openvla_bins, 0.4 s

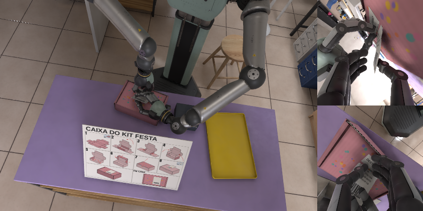R -82 -74 1136, -12 49 86, 86 -37 34, 8, tips 0 -14 145, 23 12 147, 0 12 146, -23 12 147. L -90 -34 1073, -76 -52 39, -37 84 40, 17, tips 0 20 145, 23 -14 147, 0 -15 146, -23 -14 146. Base. Camera 1899, 10 -44 -89

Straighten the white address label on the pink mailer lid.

128 128 128 128 128 128 17 128 128 128 128 128 128 128 129 128 128 128 128 126 133 125 128 128 128 29 128 126 128 128 128 128 128 128 128 128 128 128 128 128 128
